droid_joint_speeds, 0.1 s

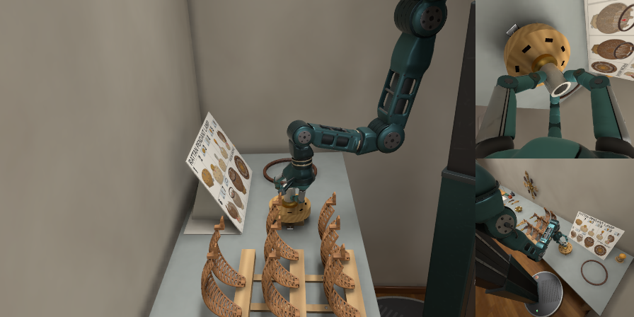R joints -53 7 101 4 -108 81, 351 229 110, 52 -27 -81, 72 -37 59, 34, tips 0 -25 151, 22 13 152, -22 13 152. Torso joints 795. Base. Camera -406 1245 855, 62 -65 -44, -74 -67 -7

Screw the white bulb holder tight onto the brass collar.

[0.12, 0.56, -0.78, -0.05, 0.28, 1.99, 0.87, 0.000, 0.000, 0.000, 0.000, 0.000, 0.000, 0.000, 0.000, 0.000, 0.000, 0.000, 0.000, 0.00]
